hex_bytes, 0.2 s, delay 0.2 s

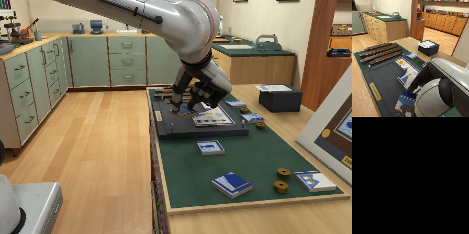R 26 239 724, -34 86 38, 75 1 66, 18, tips 22 39 177, 21 93 178, 9 64 89, -14 61 80, -31 59 72. Base. Camera 346, 0 36 93, 100 -1 0

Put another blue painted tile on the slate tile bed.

87486A83770A8019B8F96800800800800800800800800800800800800800800800800800800
